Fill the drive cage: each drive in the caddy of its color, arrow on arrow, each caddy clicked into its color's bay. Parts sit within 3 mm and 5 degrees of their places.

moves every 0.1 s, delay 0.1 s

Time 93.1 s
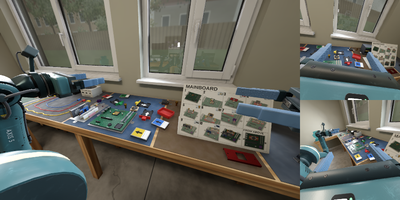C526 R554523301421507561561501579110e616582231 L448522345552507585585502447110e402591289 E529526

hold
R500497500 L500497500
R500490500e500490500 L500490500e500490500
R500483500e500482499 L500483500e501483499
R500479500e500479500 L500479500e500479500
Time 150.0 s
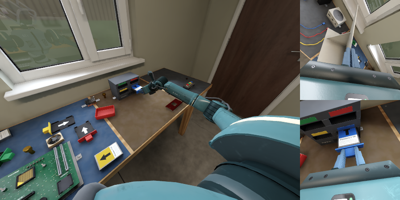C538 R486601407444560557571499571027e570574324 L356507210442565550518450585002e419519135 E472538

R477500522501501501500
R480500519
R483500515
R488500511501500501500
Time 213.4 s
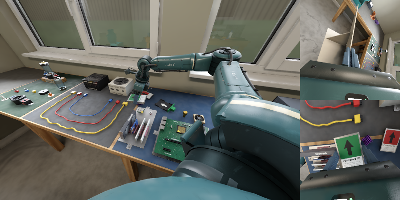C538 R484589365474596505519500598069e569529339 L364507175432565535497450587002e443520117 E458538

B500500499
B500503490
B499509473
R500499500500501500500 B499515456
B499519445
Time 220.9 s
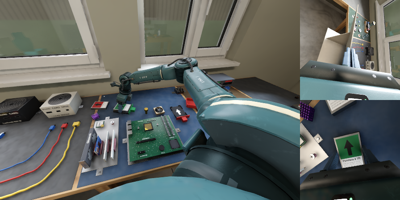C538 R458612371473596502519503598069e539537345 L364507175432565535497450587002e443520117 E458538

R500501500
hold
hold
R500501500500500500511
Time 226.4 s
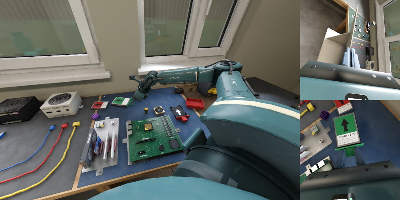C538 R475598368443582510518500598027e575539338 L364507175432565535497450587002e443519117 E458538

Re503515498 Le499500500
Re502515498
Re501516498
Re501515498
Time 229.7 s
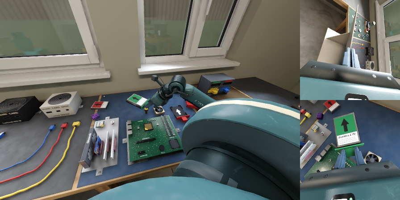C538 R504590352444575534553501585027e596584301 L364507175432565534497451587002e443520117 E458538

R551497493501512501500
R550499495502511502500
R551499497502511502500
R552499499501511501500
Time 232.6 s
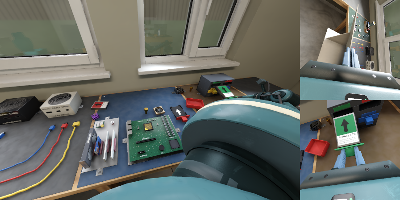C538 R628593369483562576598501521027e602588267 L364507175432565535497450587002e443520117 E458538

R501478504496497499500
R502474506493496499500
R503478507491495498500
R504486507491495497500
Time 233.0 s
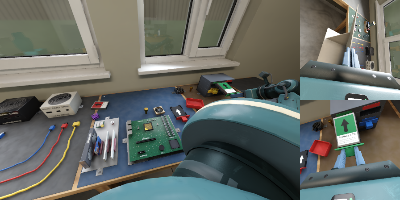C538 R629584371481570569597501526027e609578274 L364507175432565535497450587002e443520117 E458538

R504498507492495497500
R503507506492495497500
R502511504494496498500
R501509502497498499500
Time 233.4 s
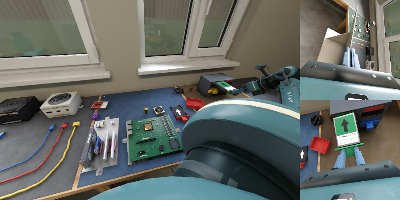C538 R630584374480579557594500533027e612571280 L364507175432565535497450587002e443520117 E458538

R501504501
hold
hold
R499499500500500500500
R499500501
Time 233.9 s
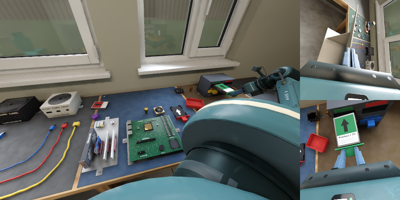C538 R630586374480580556594500534027e612571280 L364507175432565535497450587002e443520117 E458538

R499500502500499500500
R500499503
R499499503
R499500503500500500500
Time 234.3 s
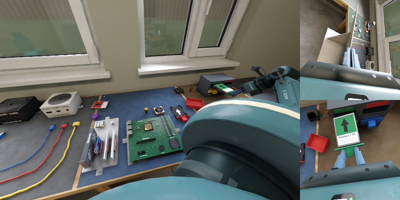C538 R630586376479581555594500535027e612570282 L364507175432565535497450587002e443520117 E458538

R499500504
R499499505
R499498505
R499499504
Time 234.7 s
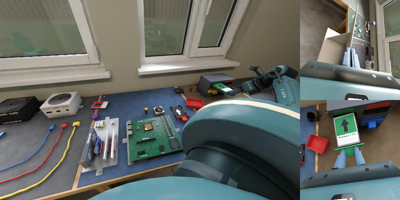C538 R629586377480582554594501535027e612569283 L364507175432565535497450587002e443520117 E458538

R500499500
hold
hold
hold
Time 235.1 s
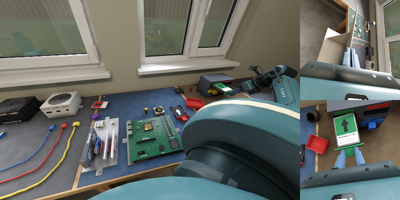C538 R629586377480581554594500535027e612569283 L364507175432565535497450587002e443520117 E458538

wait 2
R500500499500500500500
hold
R500501499500500500500
R501502499499500500500
R501502499
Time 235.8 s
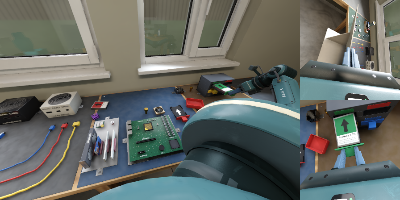C538 R629587377480582553594501535027e612569283 L364507175432565535497450587002e443520117 E458538

R500502500499500500500e498503504
Re497504504
hold
hold
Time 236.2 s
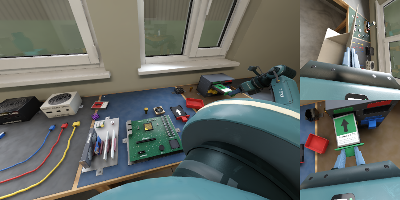C538 R630587377480582553594501534027e611570284 L364507175432565535497450587002e443520117 E458538

hold
hold
R502500501500500500500
R503499502
R504499502
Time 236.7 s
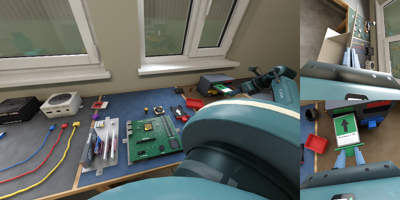C538 R630588377480582553594500535027e611570284 L364507175432565535497450587002e443520117 E458538

R503499502
R501500503501501500500
R499501504501502501500
R497501504501503501500
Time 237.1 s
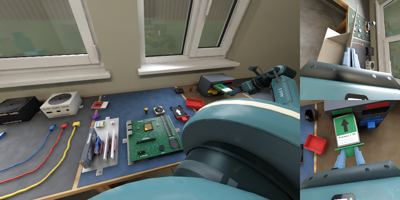C538 R630588378480582554594501534027e611570285 L364507175432565535497450587002e443520117 E458538

R496501504501504500500
R496500504501504500500
R496500503501504501500
R496500503500504500500
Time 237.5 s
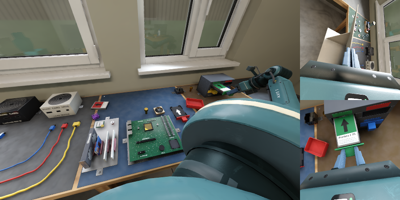C538 R628588380482581555596501530027e611571285 L364507175432565535497450587002e443520117 E458538

R496499502500503500500
hold
hold
hold
R497500508500501500500
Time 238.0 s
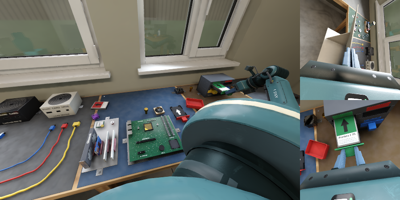C538 R627588380484582556596501527027e611571284 L364507175432565535497450587002e443520117 E458538

R495500517
R493500523500501500500
R492500527
R491500530501501500500
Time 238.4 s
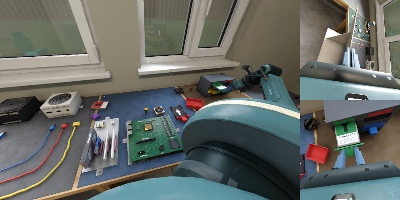C538 R625588388485582556597500525027e610568291 L364507175432565535497450587002e443520118 E458538

R491501531501501500500
R492501527501501501500
R493500522
R495500516501500501500
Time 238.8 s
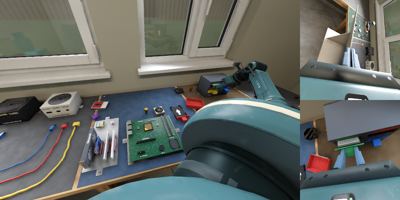C538 R622588400487581557597500523027e608564300 L364507175432565535497450587002e443520117 E458538

R497500510
R497501509502499501500
R497501512
R497501513503500501500
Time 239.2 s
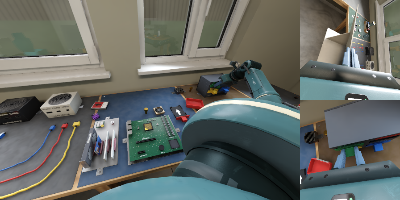C538 R621588403486581557597501522027e608563303 L364507175432565535497450587002e443520118 E458538

R496501514
R496501515
hold
hold
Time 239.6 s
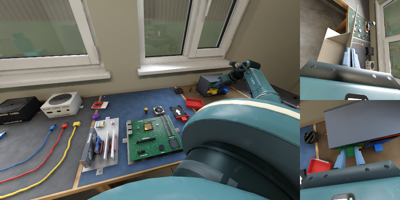C538 R621588404487581556598501522027e607563304 L364508175432565535497450587002e443520118 E458538

R498501508
R499502503503499501513
R498502503
hold
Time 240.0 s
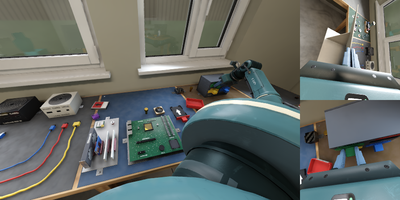C538 R621588403486581557597501522038e608564302 L364507175432565535497450587002e443520118 E458538

R499501504
R499499503
R500498499
R501497493
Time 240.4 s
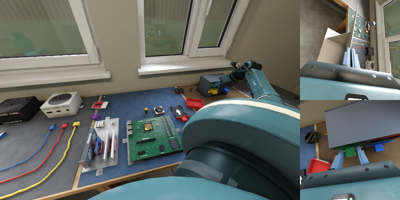C538 R621588403486580558597501523040e608564301 L364507175432565535497450587002e443520117 E458538

R501494486501499500500
R497488483502497500500
R486482490503493501500
R474478500503490501500
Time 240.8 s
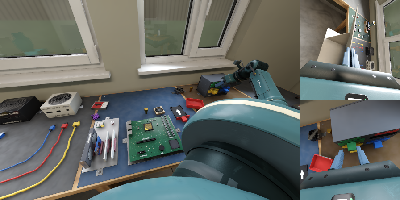C538 R618583397482578560596501528040e609567296 L364507175432565535497450587002e443520117 E458538

R465478508504489501500
R458480512505487502500
R454484513505486503500
R452489514505486503500
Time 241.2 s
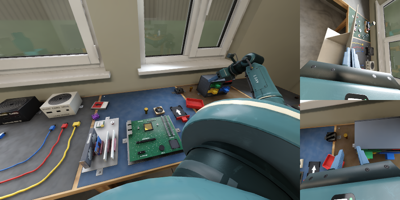C538 R601574401469574560589501546040e608565300 L364507175432565535497450587002e443520117 E458538

R450493514506486503500
R451497513505487503500
R453501513504487503500
R454504513504488504500
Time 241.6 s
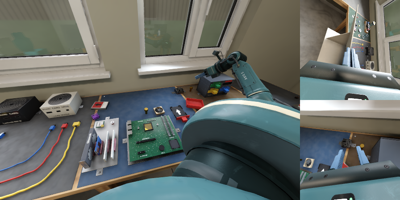C538 R579573407454568557578500563040e605563306 L364507175432565535497450587002e443520117 E458538

R454508513504487504500
R453513512504487504500
R453517511504487505500
R456521510504487505500
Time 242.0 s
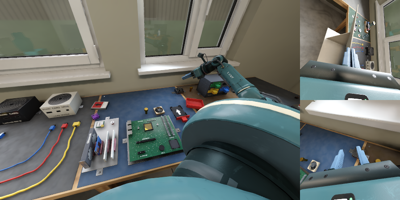C538 R558578413440561551564500576040e602561312 L364507175432565535497450587002e443520117 E458538

R461525509504487505500
R467526508503489504500
R477522506502492503500
R486516504502495502500e492500510
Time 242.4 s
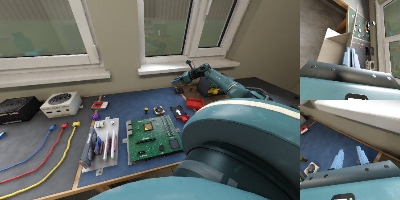C538 R544588416429556543551500586040e597559319 L364507175432565535497450587002e443520117 E458538

R493509502501497501500
hold
hold
hold
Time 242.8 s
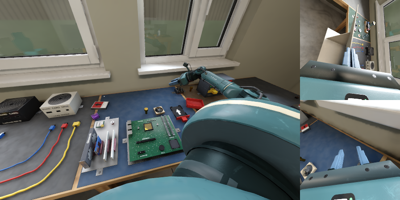C538 R542590417427555541549499587040e596559320 L364507175432565535497450587002e443520117 E458538

hold
B500501502
B500505511
B501511524
R499499499 B502518538
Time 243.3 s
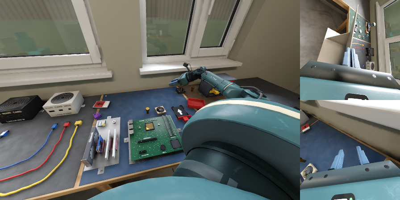C538 R542590417427555541549499587040e596559320 L364507175432565534497450587002e442520117 E458538

B502524550
B501529560
B501532567
B501533570
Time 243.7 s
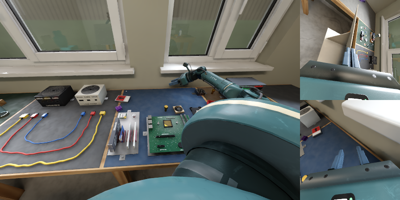C538 R542590417427555541549499587040e596559320 L364507175432565535497450587002e443520117 E458538

B501533571
B501532568
B501530562
B501526554
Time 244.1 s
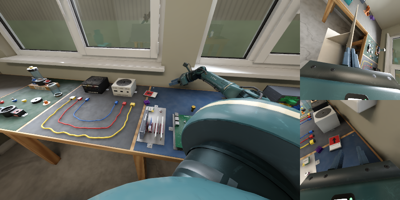C538 R542590417427555541549499587040e596559320 L364507175432565535497450587002e443520117 E458538

B501520544
B501514532
B501508517
hold
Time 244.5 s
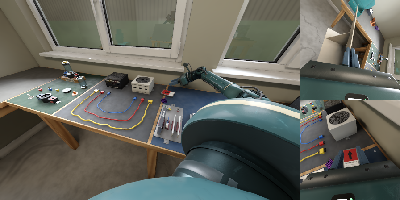C538 R542590417427555542549499587040e596559320 L364507175432565535497450587002e443520118 E458538

hold
hold
hold
hold
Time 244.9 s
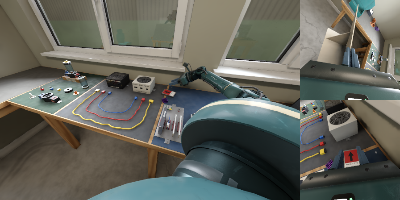C538 R542590417427555541549499587040e596559320 L364507175432565535497450587002e443520117 E458538

hold
hold
R500505499500500500540
R501510497499500500540
R502518495499500499540
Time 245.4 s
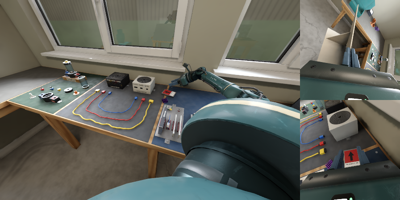C538 R542592416427555541549500587050e596560319 L364507175432565535497450587002e443520117 E458538

R502522494499500499534
R501520495499500499500
R501514496
R501507498
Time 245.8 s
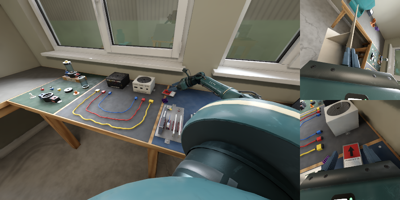C538 R543600414428556541549500587084e596563318 L364507175432565535497450587002e443520117 E458538

hold
R500500500
hold
R499501501
R496505503
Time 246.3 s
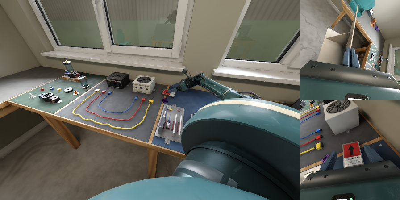C538 R543601414428556541549500587084e596564318 L364507175432565535497450587002e443520117 E458538

R492511504499501500500
R491517505
R492521505
R495519502
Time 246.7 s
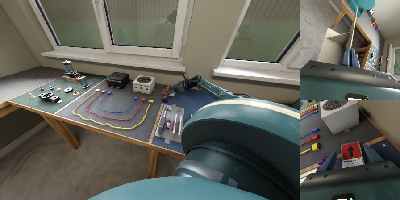C538 R540608416428557541550501587084e592568320 L364507175432565535497450587002e443520117 E458538

R498514500
R500507500
hold
R500500500
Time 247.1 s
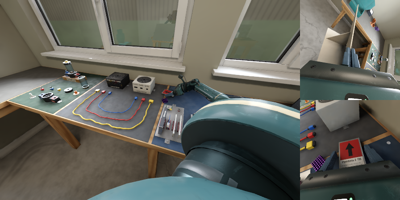C538 R539611416429557541550501587084e591570320 L364507175432565535497450587002e443520117 E458538

R500500500500500500460
R500500500500500500460
R500500500500500500460
R500500500500500500460
R500500500500500500490
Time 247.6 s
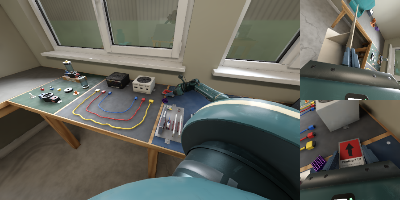C538 R539611416429557541550501587070e591570320 L364507175432565535497450587002e443520117 E458538

R500500500500500500490
R500499500500500500490
R500494500
R501486500
R501476500
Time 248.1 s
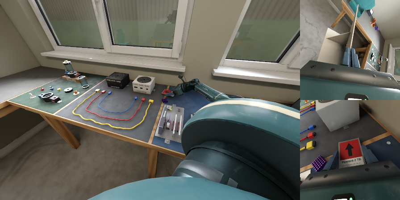C538 R539610416429557541550501587069e592568320 L364507175432565534497451587002e443520117 E458538

R500470499
R500474500
R501482500
R500491500
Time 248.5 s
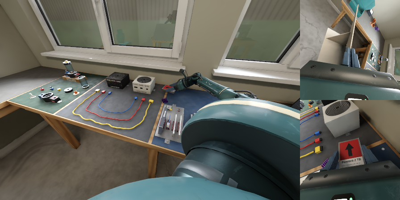C538 R539599416429557541550501587069e595562320 L364507175432565535497450587002e443520117 E458538

R500497500
hold
hold
hold
hold
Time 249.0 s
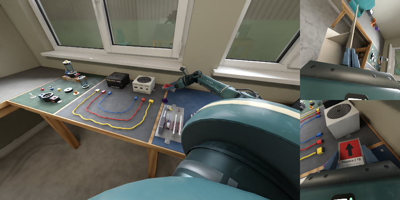C538 R539598416429557541550501587069e595561320 L364507175432565535497450587002e443520117 E458538

B499500495
B498502487
B498503477
B497505468
